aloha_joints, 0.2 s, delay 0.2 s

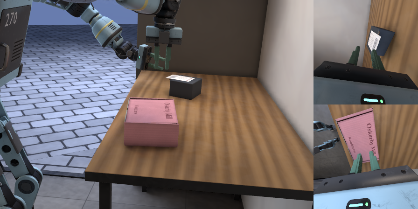R joints 110 10 -104 60 102 -82 -42, 581 -76 230, -1 0 -100, 100 1 -1, 22. L joints 81 63 -110 71 -121 -36 114, 594 431 126, 86 -47 -18, -16 9 -98, 34. Torso joints 489. Base. Camera 548 -1223 480, 2 95 -32, 100 0 5
[1.409, 1.097, -1.928, 1.242, -2.104, -0.634, 1.996, 0.31, 1.917, 0.183, -1.811, 1.048, 1.779, -1.434, -0.740, 0.20, 0.489, 0.000, 0.000, 0.000]

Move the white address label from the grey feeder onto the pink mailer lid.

[1.319, 0.863, -1.922, 0.939, -2.082, -0.713, 2.043, 0.27, 1.917, 0.184, -1.811, 1.051, 1.779, -1.433, -0.738, 0.20, 0.489, 0.000, 0.000, 0.000]
